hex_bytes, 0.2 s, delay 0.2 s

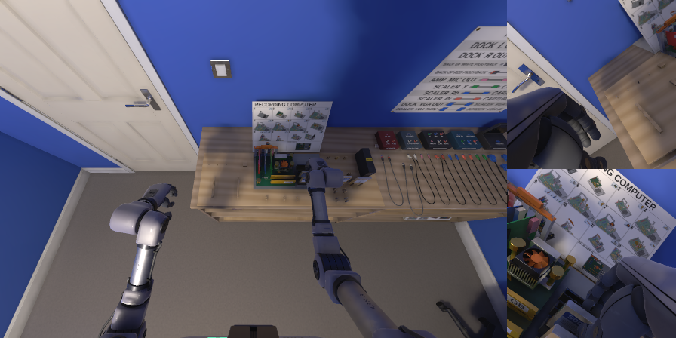R 287 810 351, -2 100 4, 0 -4 100, 15, tips 15 32 124, 22 62 125, 5 61 125, -11 41 63, -27 39 56. L -330 680 172, 0 100 0, 3 0 -100, 21, tips 15 -29 125, 22 -65 125, 5 -64 125, -11 -40 66, -27 -37 59. Base. Head 0 66. Camera 926, 0 91 41, 100 0 0

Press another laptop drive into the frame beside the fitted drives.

6777C575A800800800CCB800800800800800800800800800800800800800800800800800800800800800C91800800800800800800800800800800800800800800800800800800800800
